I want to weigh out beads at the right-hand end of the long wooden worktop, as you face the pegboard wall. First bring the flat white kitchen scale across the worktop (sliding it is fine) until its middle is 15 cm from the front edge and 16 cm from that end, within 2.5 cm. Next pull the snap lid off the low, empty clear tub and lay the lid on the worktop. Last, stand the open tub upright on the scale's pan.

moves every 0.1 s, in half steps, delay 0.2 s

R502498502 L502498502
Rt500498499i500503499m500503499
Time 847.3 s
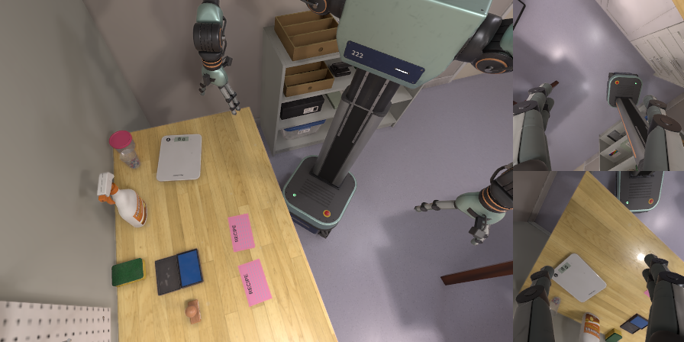C560 R471669417500600500584500446126t500425646i512574647m488574647e483579489 L634669307500600500416500554126t500575645i512426647m488426647e681553336

Rt500490494i500510495m500510495
Rt500481487i500520488m500520488
Rt500477483i500524484m500524484
Rt500481485i500520486m500520486
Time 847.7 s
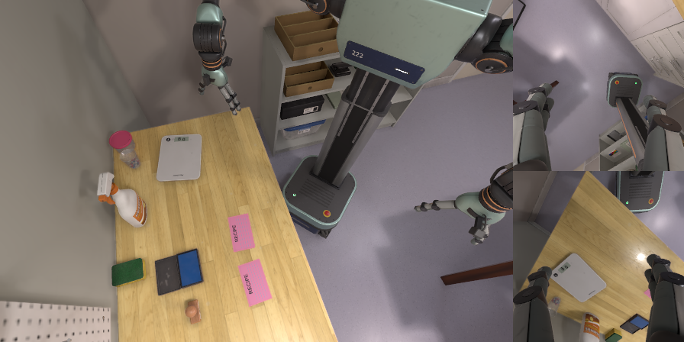C560 R471669416500600500584500446126t500420643i512579644m488579644e483579489 L634669307500600500416500554126t500575645i512426647m488426647e681553336

hold
hold
hold
hold
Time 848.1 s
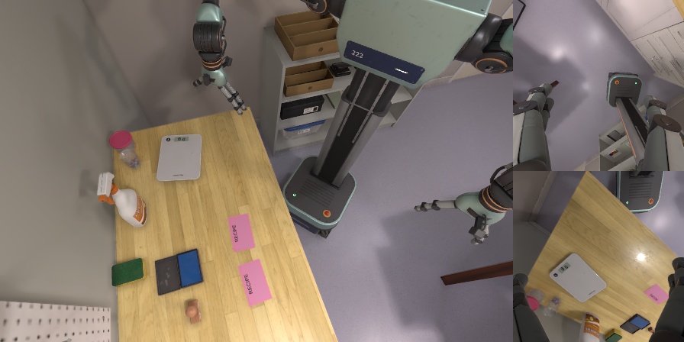C560 R471669416500600500584500446126t500399626i512601630m488601630e483579489 L634669307500600500416500554126t500575645i512426647m488426647e681553336

R497498506500496502500
R490496508498490502500
R480498509495484503500
R472500511495478503500 L504498503
R468504511497472506500
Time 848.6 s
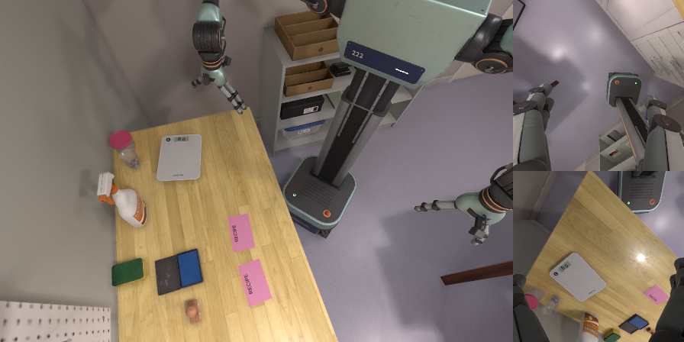C560 R470668417500600500586500449126t500398626i512602629m488602629e483583491 L634669307500600500416500554126t500575645i512426647m488426647e681553336

R468508507497468506500e503576519
R478510500497470504500e510620510
R491512492498476502500
R496512489500478500500
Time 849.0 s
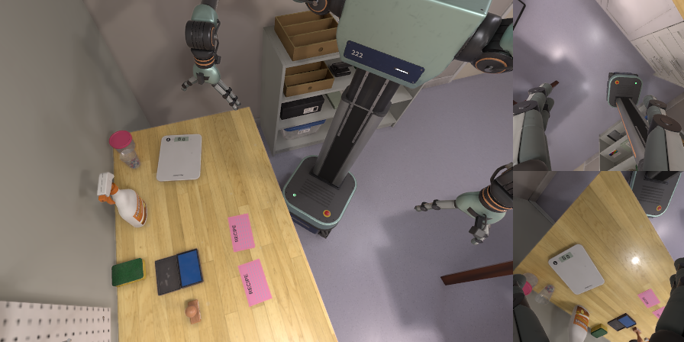C560 R463670418497600496594501466126t500398626i512602629m488602629e483599497 L634669307500600500416500554126t500575645i512426647m488426647e681553336

R499514484500474500500
R501516474500470498500
R471514467498476502500
R429510463497488504500
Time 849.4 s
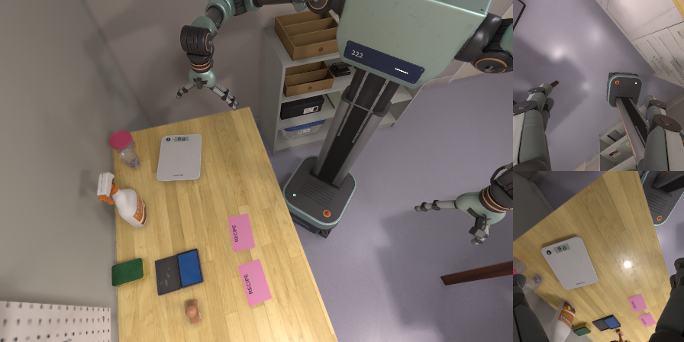C560 R461673415498600494599501485126t500398626i512602629m488602629e486625493 L634669307500600500416500554126t500575645i512426647m488426647e681553336

R415510461500492502500
R426514457500490498500
R426512457500492500500
R413510461497494504500
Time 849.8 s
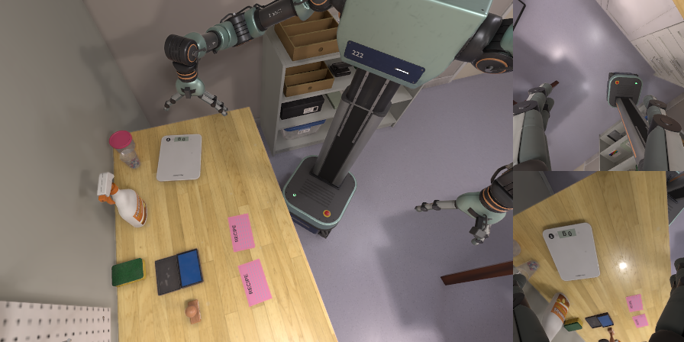C560 R449676407500600493600500497126t500398626i512602629m488602629e489644475 L634669307500600500416500554126t500575645i512426647m488426647e681553336

R421508466497494504500
R442506474499494504500
R463504479501494504500
R478502488502496502500
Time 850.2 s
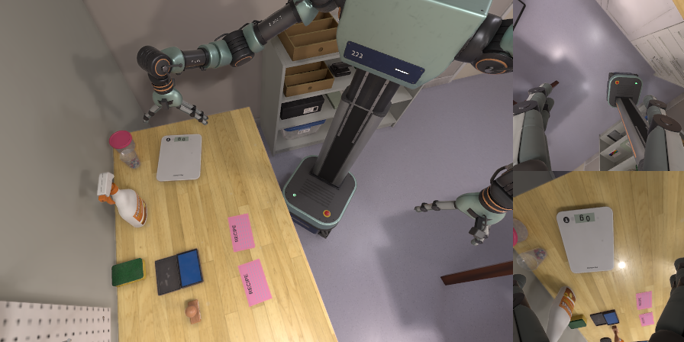C560 R433679398501600492600499504126t500398626i512602629m488602629e488645454 L634669307500600500416500554126t500575645i512426647m488426647e682553336

R489502496
hold
R502498502
hold
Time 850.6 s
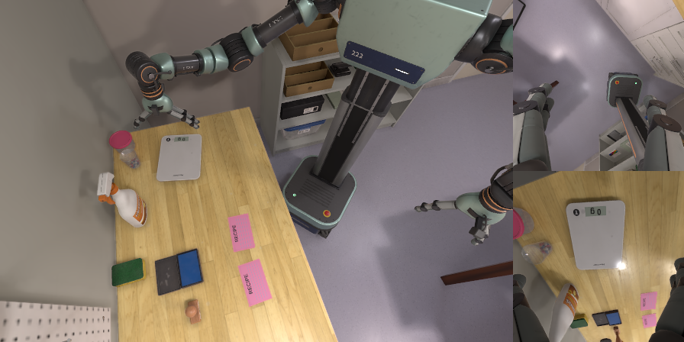C560 R427680394501600493600500507126t500398626i512602629m488602629e487642446 L634669307500600500416500554126t500575645i512426647m488426647e682553336

hold
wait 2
R503496505
hold
hold
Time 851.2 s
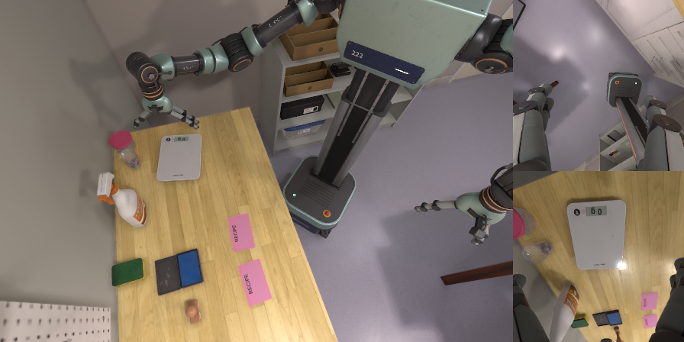C560 R427680394500600493600500507126t500398626i512602629m488602629e487642446 L634669307500600500416500554126t500575645i512426647m488426647e682553336

hold
R504500501 L502500502
R504508501e501510494 L502510502e494510499
R502522502e501524494 L502524502e496524499
R502536502e499538494 L504538503e496538499
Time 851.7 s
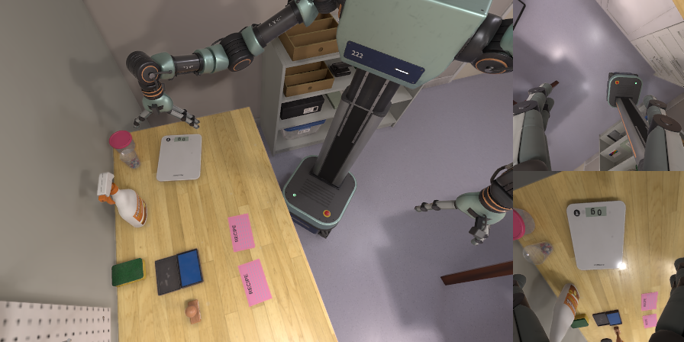C560 R427680394500600493600500507126t500398626i512602629m488602629e487642446 L634669307500600500416500554126t500575645i512426647m488426647e681553336

R502546502e501544496 L502546502e492544497
R502552500e503546496 L502552502e491546494
R502552502e503546496 L504552503e491546494
R502544502e501542496 L504544501e494544497
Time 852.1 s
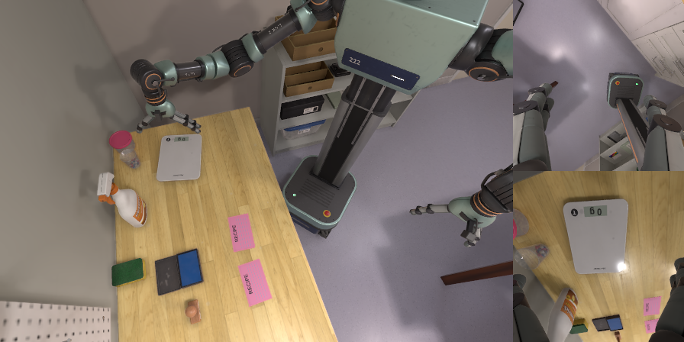C560 R427687394500600493600500507126t500398626i512602629m488602629e488650446 L634677307500600500416500554126t500575645i512426647m488426647e681560336

R502538502e501540496 L502540500e496540499
R502536502e499540494 L502538502e496540499
R502538502e501540494 L502538502e496540499
R502540502e501542496 L502540502e496540499
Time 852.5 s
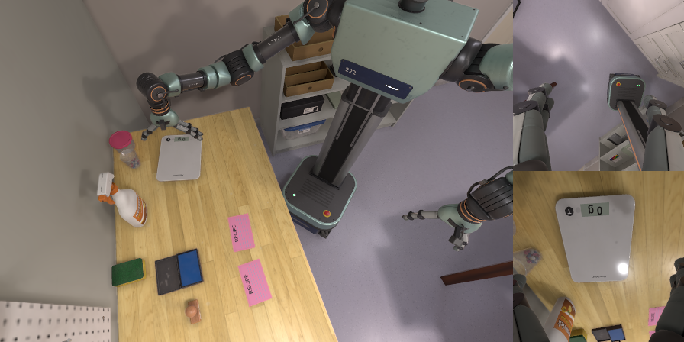C560 R427698394500600493600500507126t500398626i512602629m488602629e488660446 L634687307500600500416500554126t500575645i512426647m488426647e681570335

R504540501e501542496 L502540502e496542499
R502538500e501542496 L504540503e496542499
R502532502e499538494 L504534503e500538502
R502520502e497530493 L502522502e501530504
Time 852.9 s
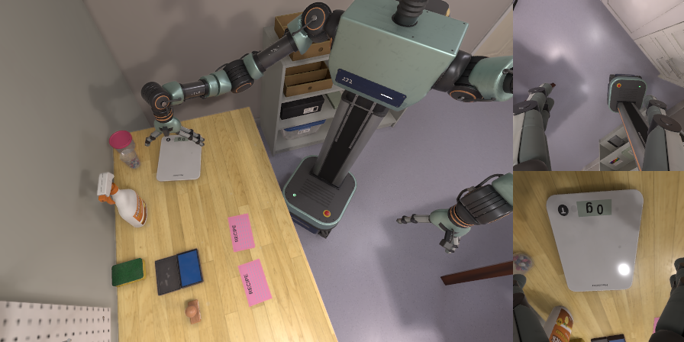C560 R427707394500600493600500507126t500398626i512602629m488602629e488669446 L634696307500600500416500554126t500575645i512426647m488426647e681579335

hold
R504500503
hold
hold
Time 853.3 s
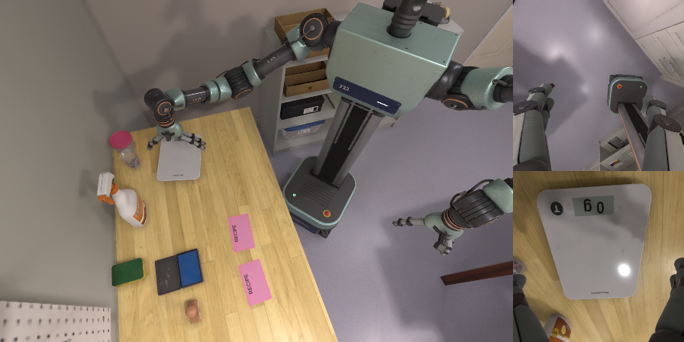C560 R427712394501600493600500507126t500398626i512602629m488602629e487675446 L634701307500600500416500554126t500575645i512426647m488426647e682586336

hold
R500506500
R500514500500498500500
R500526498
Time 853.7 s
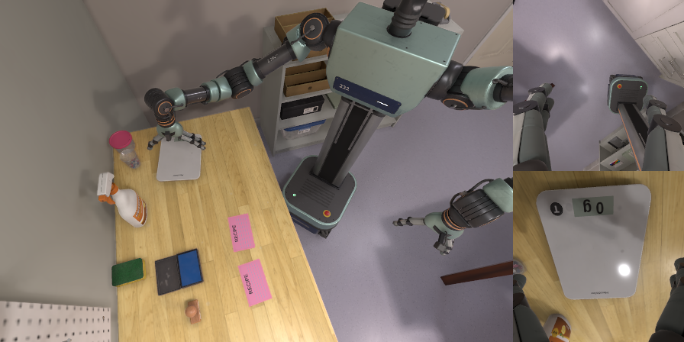C560 R427712394500600493600500507126t500398626i512602629m488602629e487675446 L634701307500600500416500554126t500575645i512426647m488426647e681585336

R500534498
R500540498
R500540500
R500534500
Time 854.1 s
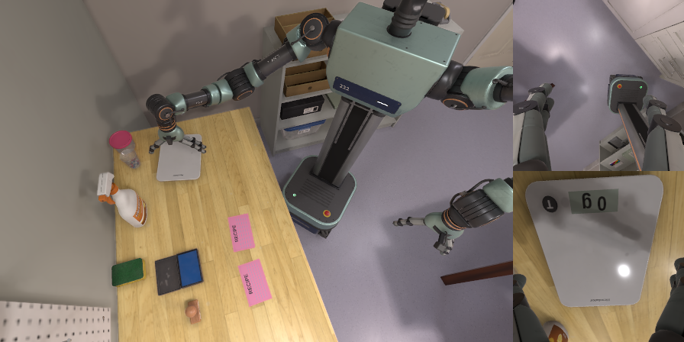C560 R427718394501600493600500508126t500398626i512602629m488602629e488676446 L634701307500600500416500554126t500575645i512426647m488426647e681585336

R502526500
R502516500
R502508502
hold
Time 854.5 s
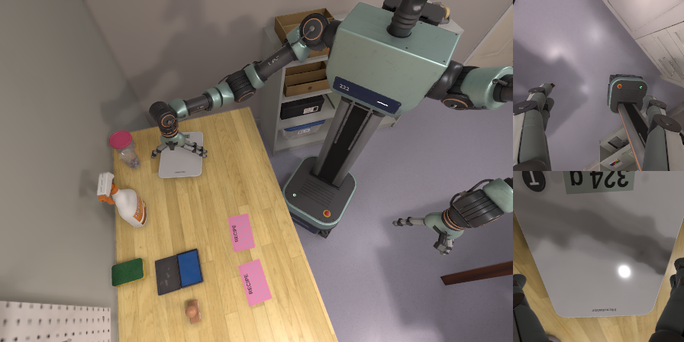C560 R427725393501600493600500508126t500398626i512602629m488602629e490678445 L634701307500600500416500554126t500575645i512426647m488426647e681585336

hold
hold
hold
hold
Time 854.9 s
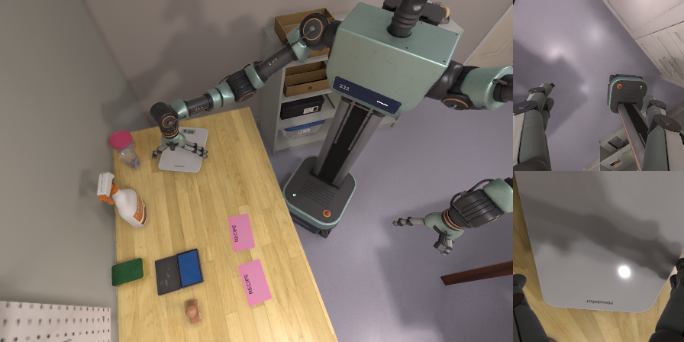C560 R427726394501600493600500508126t500398626i512603628m488602629e490678445 L634701307500600500416500554126t500575645i512426647m488426647e681585336

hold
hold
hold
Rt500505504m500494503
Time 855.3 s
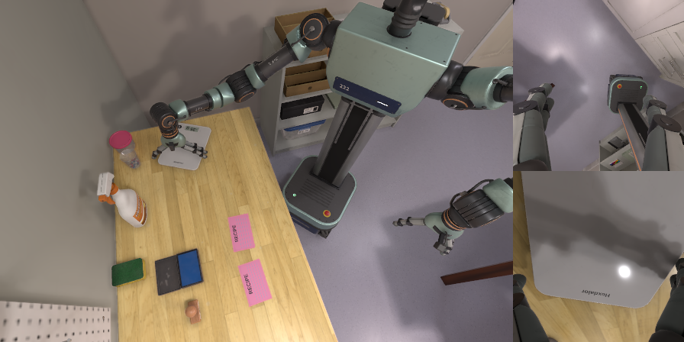C560 R427726393501600493600500508126t500398626i512603628m488602629e490678445 L634701307500600500416500554126t500575645i512426647m488426647e681585336

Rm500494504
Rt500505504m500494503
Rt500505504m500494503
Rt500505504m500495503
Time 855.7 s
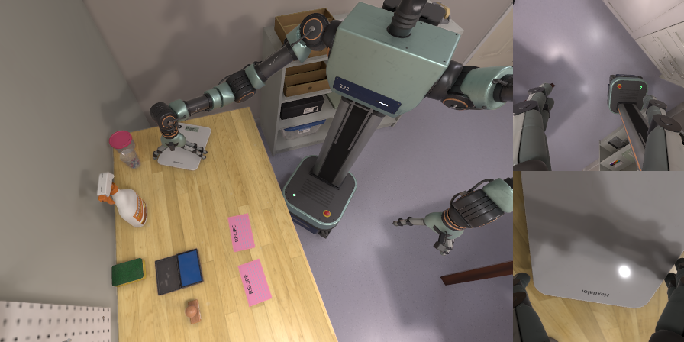C560 R427726393501600493600500508126t500402629i512602628m488596632e490678445 L634701307500600500416500554126t500575645i512426647m488426647e681585336

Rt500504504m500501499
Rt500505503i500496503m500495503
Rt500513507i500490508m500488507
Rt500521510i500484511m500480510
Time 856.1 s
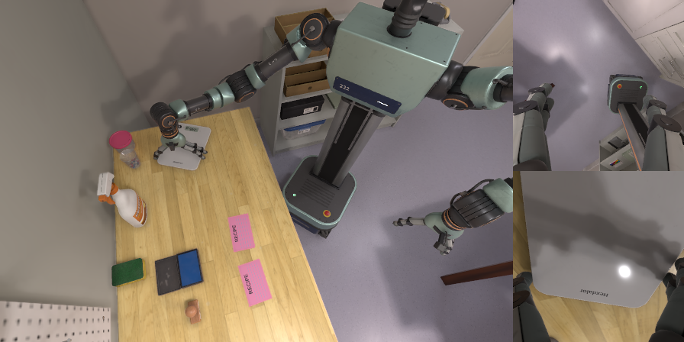C560 R427726393500600493600500508126t500404631i512602629m488594634e490678445 L634701307500600500416500554126t500575645i512426647m488426647e681585336

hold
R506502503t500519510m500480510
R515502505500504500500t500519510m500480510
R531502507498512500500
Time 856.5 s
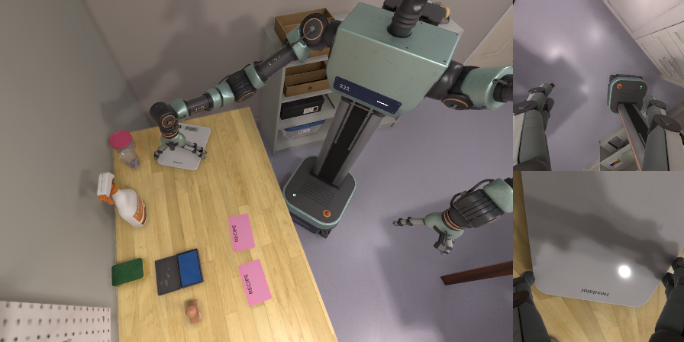C560 R427726393501600493600500508126t500407632i512599631m488593634e490678445 L634701307500600500416500554126t500575645i512426647m488426647e681585336

R555502512498520500500i500488508m500482509
R578502516496524501500t500523511i500490506m500484507
R596502521496526501500
R606502520496526501500t500524513i500492506m500486507
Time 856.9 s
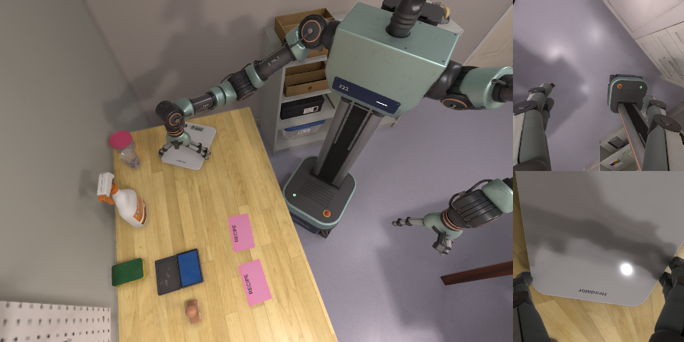C560 R433726395500600492600500498126t500404631i512596633m488589636e491682451 L633701307500600500416500554126t500575645i512426647m488426647e681585336

R610504521496520499500i500493505
R604502520494512499500t500525513
R592502518496506501500i500493504m500487506
R582504516496502501500
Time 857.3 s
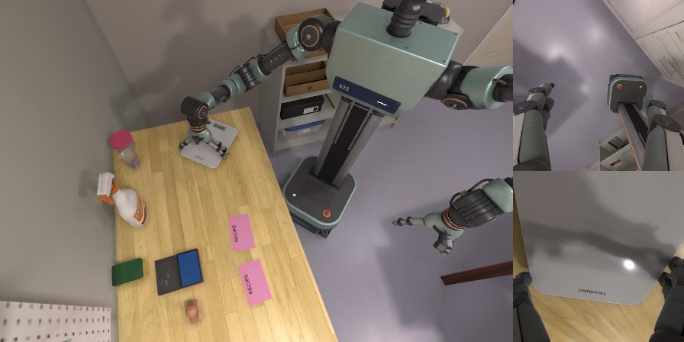C560 R453726399498599489599500484126t500403630i512596633m488588637e496687468 L634701307500600500416500554126t500575645i512426647m488426647e682585336

R565504511
R543502508t500526513i500494504m500488506
R526502504
R516502503t500527513i500495504
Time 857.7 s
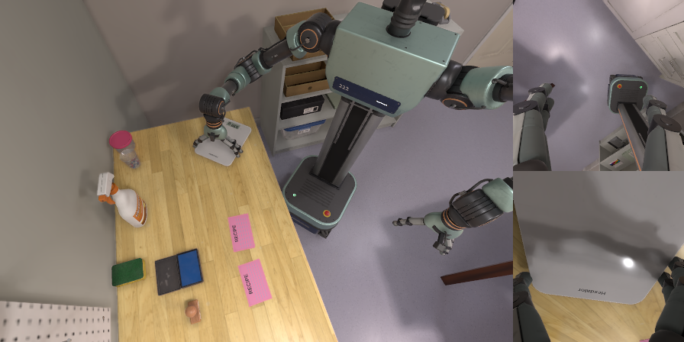C560 R466726402498599486598500482126t500403631i512596633m488588637e498686480 L634701307500600500416500554126t500575645i512426647m488426647e681585336

hold
hold
R510502502500498500500t500525512i500493505m500485507
R512502500500492500500
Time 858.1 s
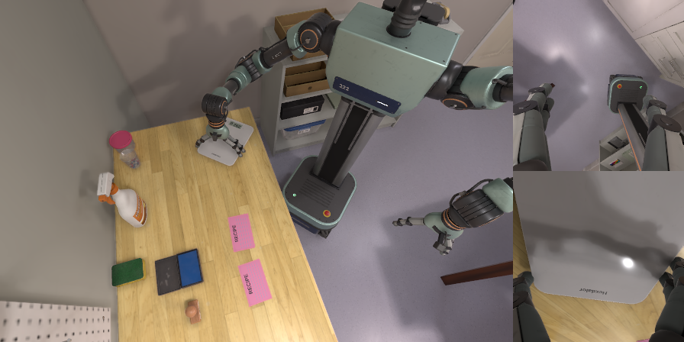C560 R467726402498599487598500482126t500405632i512598632m488590636e499686481 L634701307500600500416500554126t500575645i512426647m488426647e681585336

R514502500500484500500
R516502501498476500500
R518502501500468500500
R520502501500462500500
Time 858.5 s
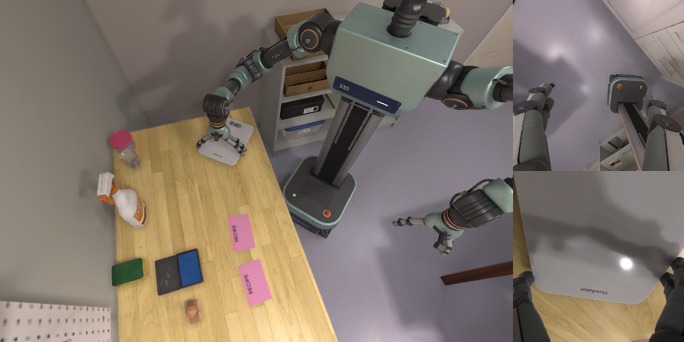C560 R468726402498599487599500489126t500406632i512599631m488591635e499687481 L634701307500600500416500554126t500575645i512426647m488426647e681585336

R520502503500460500500
R519502505500458500500
R517502507500460498500m500482509
R515502507500464498500
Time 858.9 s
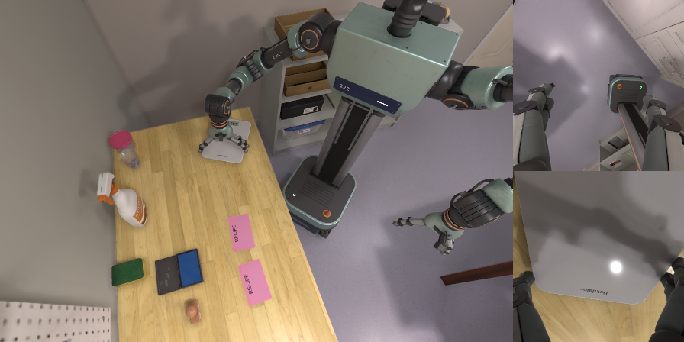C560 R471726402501599486599501511126t500406632i512599631m488592635e499687482 L634701307500600500416500554126t500575645i512426647m488426647e681585336

R511502506500472500500
R510502504500480500500
R508502503
hold
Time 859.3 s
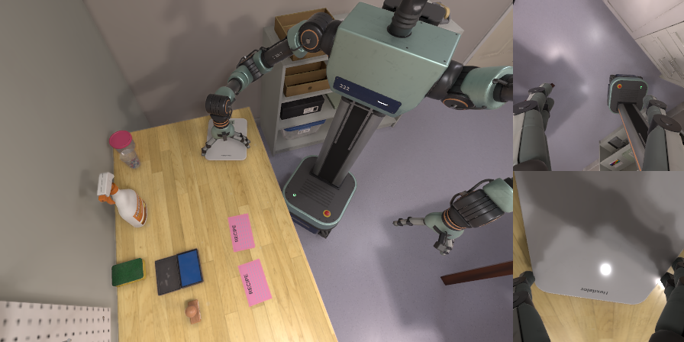C560 R473726403503599487596500528126t500406632i512599631m488592635e500687482 L634701307500600500416500554126t500575645i512426647m488426647e681585336

hold
Rt500517509i500493505m500486507
Rt500505504i500498502m500495503
Rt500499499i500501499m500501499
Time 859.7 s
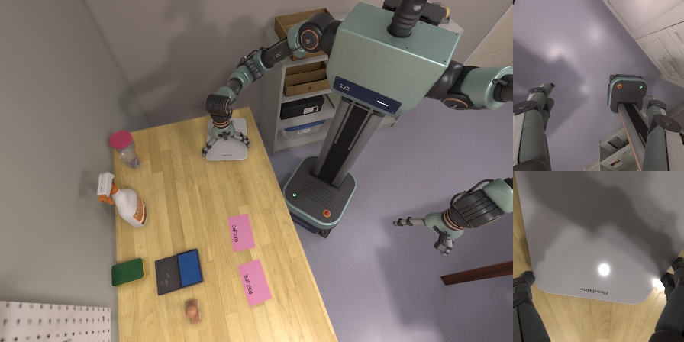C560 R474726403504599487595501531126t500407633i512599631m488592635e500687482 L634701307500600500416500554126t500575645i512426647m488426647e681585336

Rt500498498i500502498m500503498
Rt500498498i500502499m500504498
Rt500497497m500506497
hold
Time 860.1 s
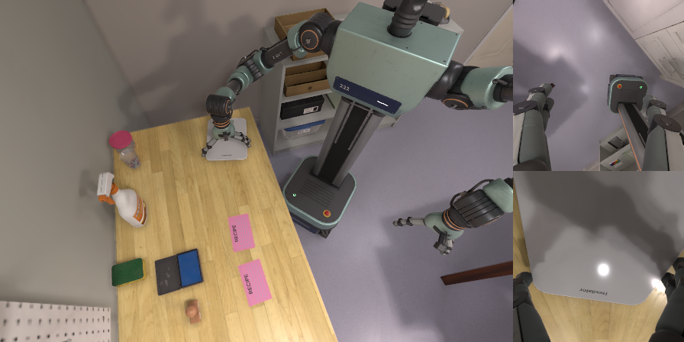C560 R474726403504599487595500532126t500404630i512600630m488593634e500687482 L634701307500600500416500554126t500575645i512426647m488426647e681585336

Rt500498497
Rt500498498m500504497
hold
hold
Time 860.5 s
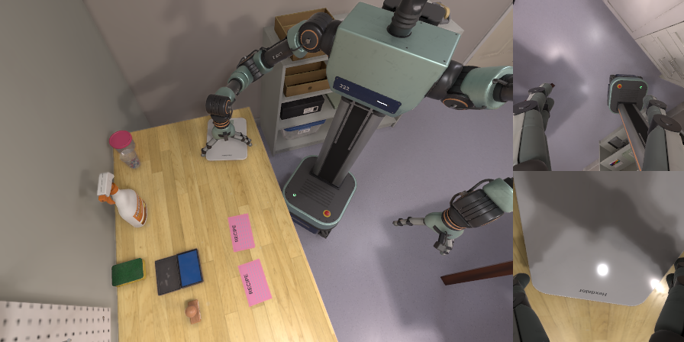C560 R474726403504599487594500533126t500401627i512602629m488599631e500687482 L634701307500600500416500554126t500575645i512426647m488426647e681585336

R502490502
R502480502
R500472502t500499500
R500468502i500500499
R502472502t500499499
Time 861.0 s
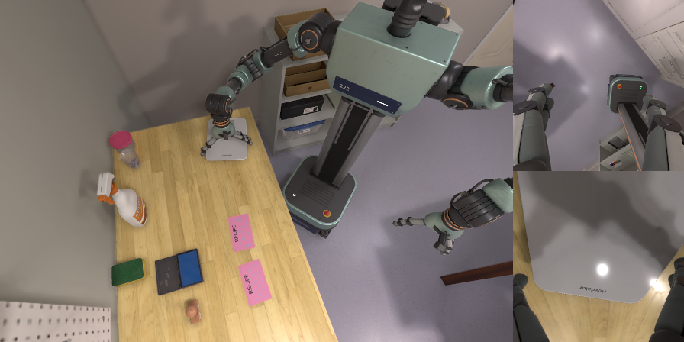C560 R474724403504599487594500533126t500400626i512602629m488600630e499686482 L634701307500600500416500554126t500575645i512426647m488426647e681585336

R502476502
Ri500501499
hold
R502498502
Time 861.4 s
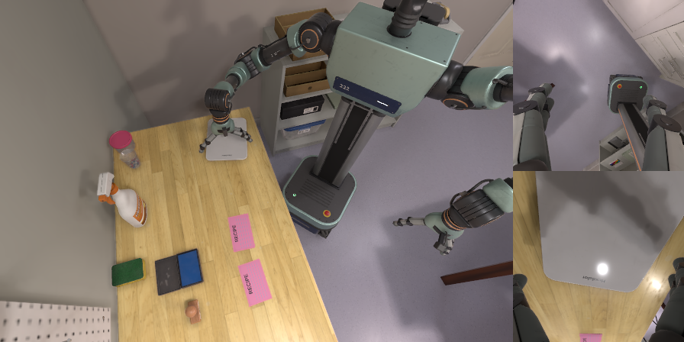C560 R474719403504599487594500533126t500399626i512600630m488600630e496683483 L634701307500600500416500554126t500575645i512426647m488426647e681585336

hold
R500498502t500504504i500495503m500495503
R489494502498502500500t500512510i500487508m500487508
R475488506494506501500t500512510i500487508m500487508
R454482510489512502500t500511509i500488508m500488508
R435480513487516504500t500510508i500489508m500488508
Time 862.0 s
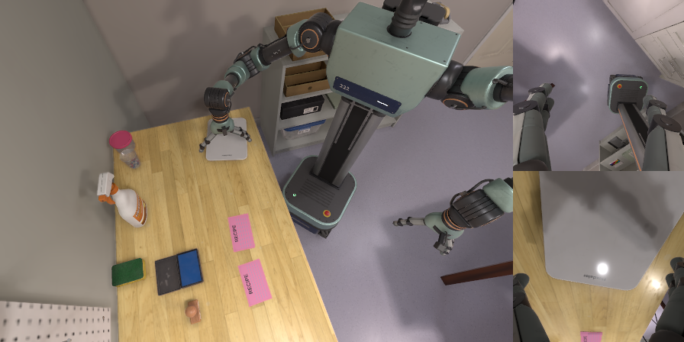C560 R473718403504599487595500533126t500402629i512596632m488596633e496682483 L634701307500600500416500554126t500575645i512426647m488426647e681585336

R414476515485522505500t500510507i500488508m500488508
R400476515483524505500t500511507i500487507m500488507
R396476516481526505500t500512505i500488504m500489504
R396478516481526507500t500510503i500494502m500494502
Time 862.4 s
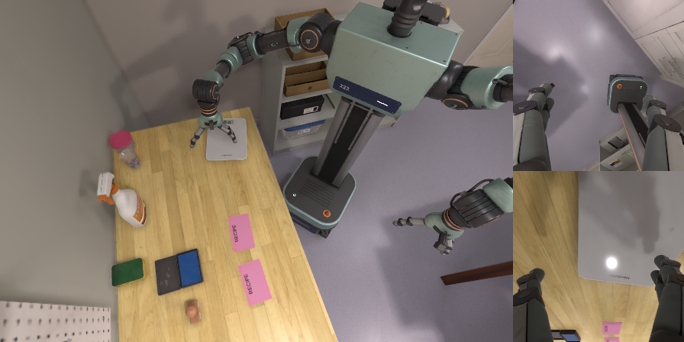C560 R459714405500598478598505521126t500416640i512582642m488581643e489668491 L634701307500600500416500554126t500575645i512426647m488426647e681585336

R400480517481526507500i500495501m500495501
R404484516481528507500t500499500i500495502m500496502
R410486515481528507500t500495499i500498500m500499500
R419490512479530506500t500501501i500499500m500499500
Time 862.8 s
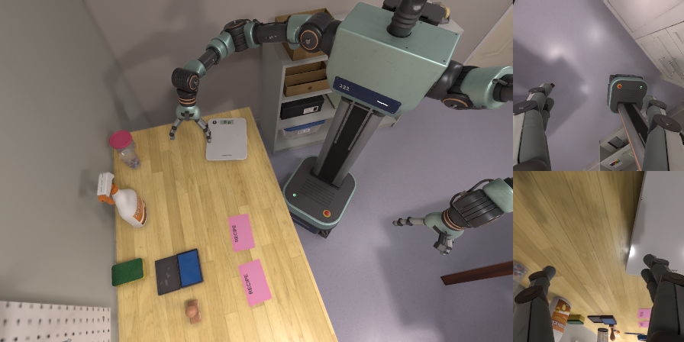C560 R437710408491594466600510501126t500429645i512572646m488571647e486657494 L634701307500600500416500554126t500575645i512426647m488426647e681585336

R427494512478530508500t500512504i500493502m500493502
R433498513478530508500t500504500i500501499m500501499
R437498511478530508500t500500499i500502499
R437498509478532508500
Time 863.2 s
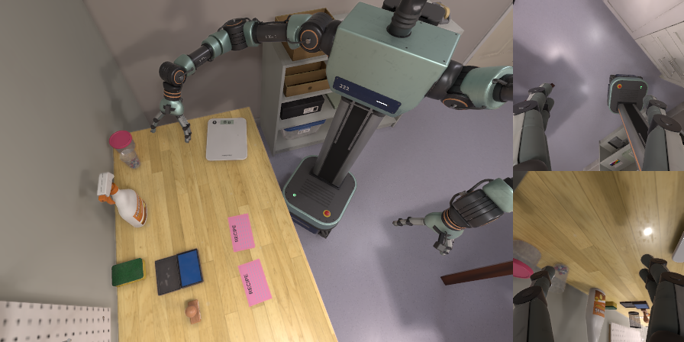C560 R418708410478587455597513478122t500429646i512568647m488568648e486656494 L634701307500600500416500554126t500575645i512426647m488426647e681585336

R437500509479532506500
R439500510479530506500i500501500
R439500510478530508500
R439498510478530508500
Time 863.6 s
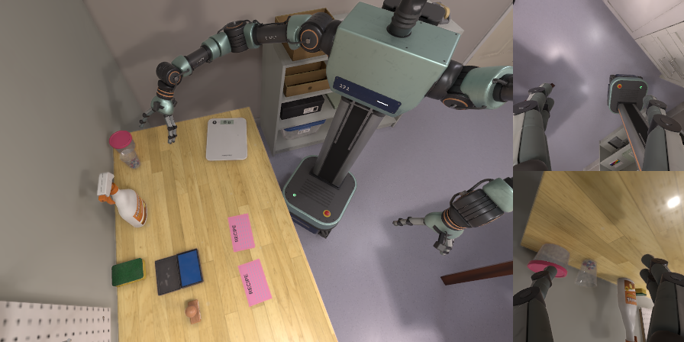C560 R403708412463578449588512454123t500429645i512569646m488570646e486659493 L634701307500600500416500554126t500575645i512426647m488426647e681585336

R437498509479532506500
R439498510479530506500
R446500507481528507500
R454498506484524507500
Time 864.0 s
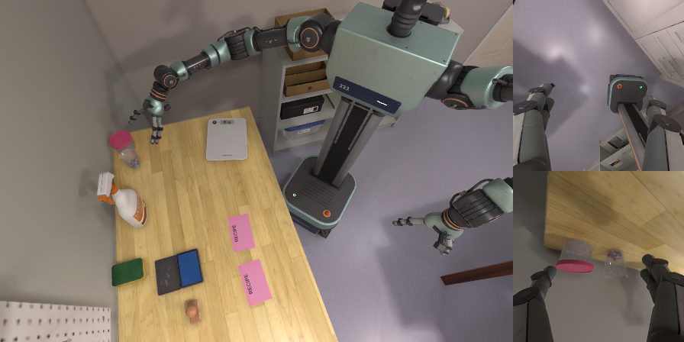C560 R389708414448567447575506434124t500429645i512570646m488570646e487665488 L634701307500600500416500554126t500575645i512426647m488426647e681585336

R469498505489518506500
R481498505491510503500
R493498503496504501500
hold
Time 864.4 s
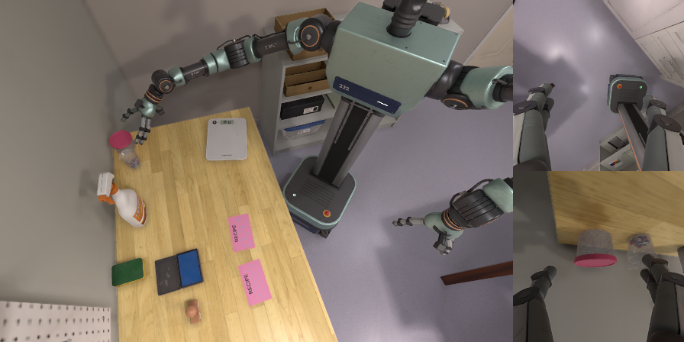C560 R378708415437559450563501422124t500429645i512570646m488570646e486670481 L634701307500600500416500554126t500575645i512426647m488426647e681585336

hold
R496502499t500505500i500495500m500495500 L507496497500496502500t500496500i500504500m500504500
R490506498t500506500m500494500 L511492494501492504500t500488500i500512500m500512500
R485512491500502500500i500495500 L516486491503486507500t500488500i500512500m500512500
